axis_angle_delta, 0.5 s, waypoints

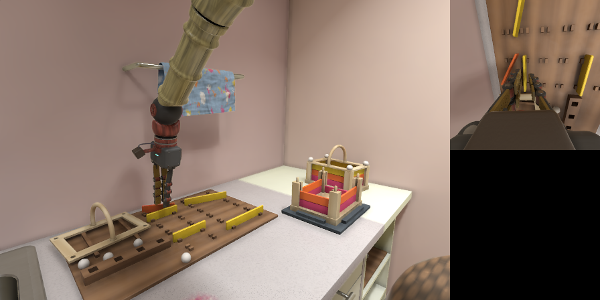R 782 45 71, 18 1 -98, -98 -12 -18, 18. Base. Camera 115 313 351, 78 -60 -18, -61 -79 -1

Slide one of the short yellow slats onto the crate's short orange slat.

position: 0.4 0.5 -0.2; rotation: -0.14 -0.50 -0.85 1.0
base: 0.0 0.0 0.0
